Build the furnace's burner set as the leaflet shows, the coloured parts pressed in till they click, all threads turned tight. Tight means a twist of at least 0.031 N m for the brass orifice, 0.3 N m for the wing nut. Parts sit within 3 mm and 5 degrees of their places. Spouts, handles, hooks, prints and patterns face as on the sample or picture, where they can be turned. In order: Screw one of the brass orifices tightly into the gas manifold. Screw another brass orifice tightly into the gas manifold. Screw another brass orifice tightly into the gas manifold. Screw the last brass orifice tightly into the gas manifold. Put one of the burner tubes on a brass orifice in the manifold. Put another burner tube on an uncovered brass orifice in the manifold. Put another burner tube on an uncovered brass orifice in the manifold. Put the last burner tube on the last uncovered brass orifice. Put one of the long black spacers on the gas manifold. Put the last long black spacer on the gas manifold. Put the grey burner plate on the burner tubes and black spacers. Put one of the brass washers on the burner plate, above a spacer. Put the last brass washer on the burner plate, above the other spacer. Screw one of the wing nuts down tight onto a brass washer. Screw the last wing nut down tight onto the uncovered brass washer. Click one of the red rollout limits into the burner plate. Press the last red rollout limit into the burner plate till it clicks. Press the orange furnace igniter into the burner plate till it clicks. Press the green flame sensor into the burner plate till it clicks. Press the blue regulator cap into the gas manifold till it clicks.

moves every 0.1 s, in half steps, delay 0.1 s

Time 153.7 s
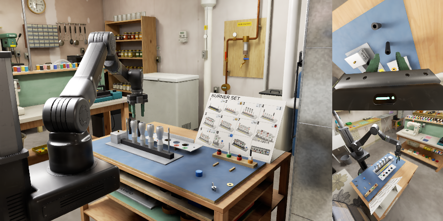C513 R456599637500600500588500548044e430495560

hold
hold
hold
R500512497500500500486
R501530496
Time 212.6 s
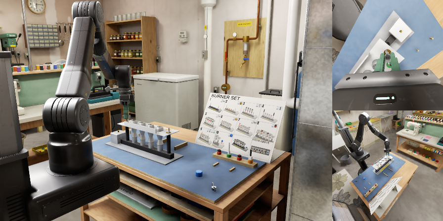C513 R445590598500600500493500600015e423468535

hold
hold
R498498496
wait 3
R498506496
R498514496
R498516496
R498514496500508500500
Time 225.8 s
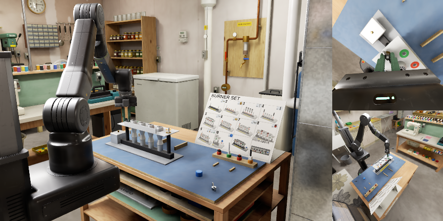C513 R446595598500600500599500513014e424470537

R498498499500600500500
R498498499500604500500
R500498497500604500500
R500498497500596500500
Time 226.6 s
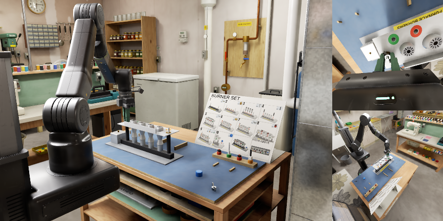C513 R446595598500600500556500417014e424469537

R498498499500540500500
R498498499500582500500
R500498497500598500500
R500498497500598500500
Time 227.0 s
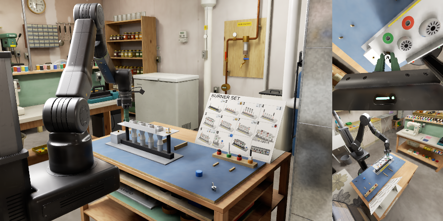C513 R446595598500600500510500401014e424470537

R500498497500598500500
R500498497500592500500
R500498497500558500500
hold
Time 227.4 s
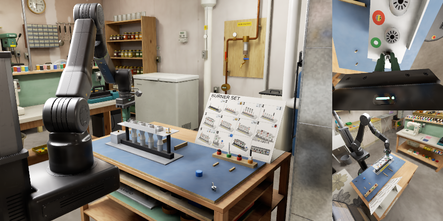C513 R446595598500600500452500412014e424470537

hold
hold
R500498497500536500500
R500498497500572500500
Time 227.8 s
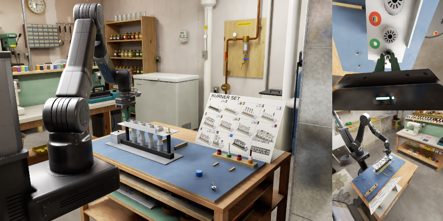C513 R446595598500600500448500415014e424470537

R500498497500584500500
R500498497500586500500
R500498497500588500500
R500498497500582500500
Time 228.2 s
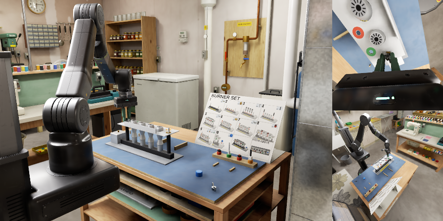C513 R446595598500600500408500460014e424470538

R500498497500554500500
hold
hold
R500498497500508500500
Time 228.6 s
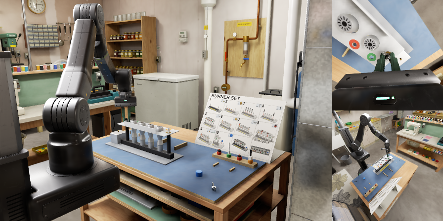C513 R446595598500600500401500487015e424470538

hold
R500498497500506500514
hold
R500498497502506501500
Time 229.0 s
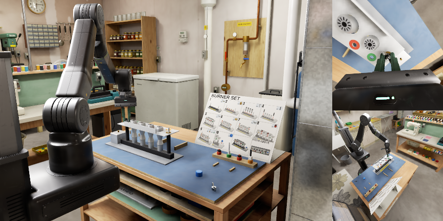C513 R446595598500600500401500488015e424470538

hold
R500494497
R500476497
R501458496
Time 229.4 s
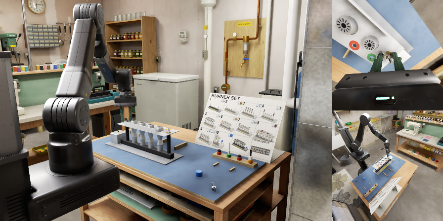C513 R445594598500600500400500491029e424469537

R507450485
R518450473
R537458450
R557470430
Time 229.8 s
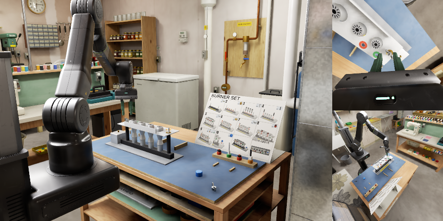C513 R450583593500600500400500491029e425463528

R567484416
R568494411
R568500411498498499500
R568506411
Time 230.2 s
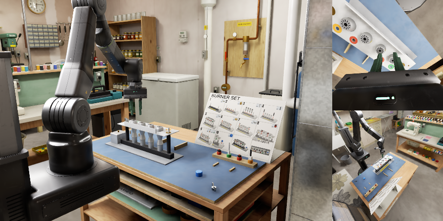C513 R465581574500600500400500490029e431458517

R568510411
R569512411
R569514414
R569516414
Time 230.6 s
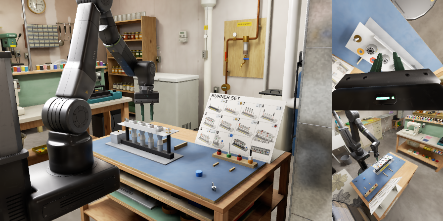C513 R480584555500600500400500490029e439456510

R567518413
R567520413500498500500
R569522414
R569522414
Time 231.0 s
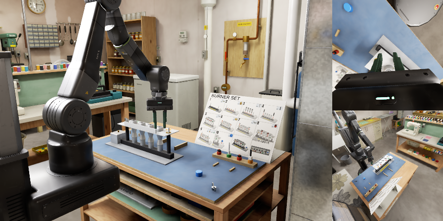C513 R493588539499600501401499489029e445456507

R566524414
R567526416
R567526416
R567528416
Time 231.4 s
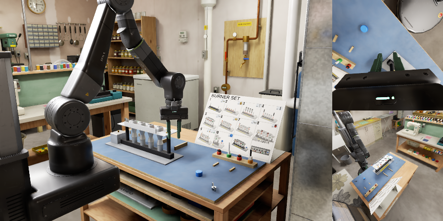C513 R508593520499600501401499489029e457458502

R566530417
R566532417498498499500
R566532417
R565534419
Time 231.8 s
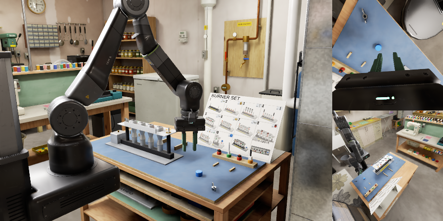C513 R525601499499600500401499488029e474465495

R564538420
R561542423
R552546431
R541546446
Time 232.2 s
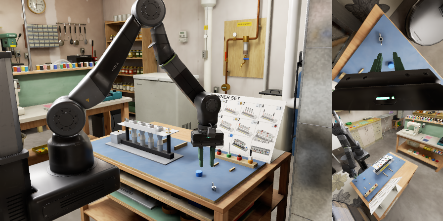C513 R537609485499600500401499488029e485472489

R525540468
R509530487
R500516497
hold
